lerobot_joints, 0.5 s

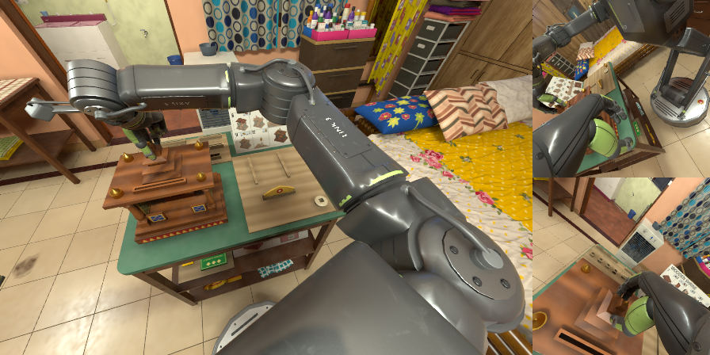R joints 101 11 -89 82 -117 92 -94, 573 -7 1036, 1 0 -100, 96 -29 1, 31, tips 15 24 124, 24 69 125, 6 69 125, -10 43 56, -22 42 51. L joints 123 71 -113 102 137 -86 -73, 367 292 1039, -2 1 -100, 23 97 0, 33, tips 15 -23 124, 24 -71 125, 6 -71 126, -10 -40 66, -21 -39 60. Torso joints 383. Base. Head -34 48. Camera 88 -42 1351, 55 -38 -74, -56 -83 0
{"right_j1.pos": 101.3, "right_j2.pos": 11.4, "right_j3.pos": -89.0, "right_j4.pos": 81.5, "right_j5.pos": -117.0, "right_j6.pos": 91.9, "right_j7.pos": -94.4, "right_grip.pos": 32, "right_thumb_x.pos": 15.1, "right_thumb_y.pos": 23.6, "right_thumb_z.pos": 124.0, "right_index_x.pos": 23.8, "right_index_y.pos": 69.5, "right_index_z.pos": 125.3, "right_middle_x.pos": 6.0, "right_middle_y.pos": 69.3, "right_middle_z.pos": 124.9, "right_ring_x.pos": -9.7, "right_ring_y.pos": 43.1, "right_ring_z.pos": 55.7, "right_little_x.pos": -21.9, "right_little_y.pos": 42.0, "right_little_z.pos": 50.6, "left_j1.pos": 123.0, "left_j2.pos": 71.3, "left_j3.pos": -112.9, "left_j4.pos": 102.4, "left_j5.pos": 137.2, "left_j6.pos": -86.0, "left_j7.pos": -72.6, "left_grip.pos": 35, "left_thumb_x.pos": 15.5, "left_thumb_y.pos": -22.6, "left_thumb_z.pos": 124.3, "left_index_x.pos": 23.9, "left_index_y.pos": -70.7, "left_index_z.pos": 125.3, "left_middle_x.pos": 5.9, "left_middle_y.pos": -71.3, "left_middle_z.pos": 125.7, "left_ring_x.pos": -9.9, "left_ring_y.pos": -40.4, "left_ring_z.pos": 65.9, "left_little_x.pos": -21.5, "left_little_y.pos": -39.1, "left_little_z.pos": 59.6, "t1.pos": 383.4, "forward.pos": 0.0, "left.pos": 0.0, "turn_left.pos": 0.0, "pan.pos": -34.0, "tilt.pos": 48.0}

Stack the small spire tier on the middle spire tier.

{"right_j1.pos": 103.9, "right_j2.pos": 11.8, "right_j3.pos": -87.5, "right_j4.pos": 80.9, "right_j5.pos": -114.7, "right_j6.pos": 93.6, "right_j7.pos": -96.4, "right_grip.pos": 49, "right_thumb_x.pos": 14.9, "right_thumb_y.pos": 15.5, "right_thumb_z.pos": 124.2, "right_index_x.pos": 24.0, "right_index_y.pos": 76.7, "right_index_z.pos": 125.3, "right_middle_x.pos": 6.0, "right_middle_y.pos": 77.7, "right_middle_z.pos": 125.0, "right_ring_x.pos": -9.7, "right_ring_y.pos": 41.6, "right_ring_z.pos": 59.7, "right_little_x.pos": -21.9, "right_little_y.pos": 40.5, "right_little_z.pos": 54.1, "left_j1.pos": 123.0, "left_j2.pos": 71.3, "left_j3.pos": -112.9, "left_j4.pos": 102.4, "left_j5.pos": 137.2, "left_j6.pos": -86.0, "left_j7.pos": -72.5, "left_grip.pos": 35, "left_thumb_x.pos": 16.1, "left_thumb_y.pos": -23.4, "left_thumb_z.pos": 124.2, "left_index_x.pos": 23.8, "left_index_y.pos": -70.0, "left_index_z.pos": 125.5, "left_middle_x.pos": 5.9, "left_middle_y.pos": -71.3, "left_middle_z.pos": 125.7, "left_ring_x.pos": -9.9, "left_ring_y.pos": -40.4, "left_ring_z.pos": 65.7, "left_little_x.pos": -21.3, "left_little_y.pos": -39.0, "left_little_z.pos": 58.9, "t1.pos": 383.4, "forward.pos": 0.0, "left.pos": 0.0, "turn_left.pos": 0.0, "pan.pos": -33.8, "tilt.pos": 48.0}
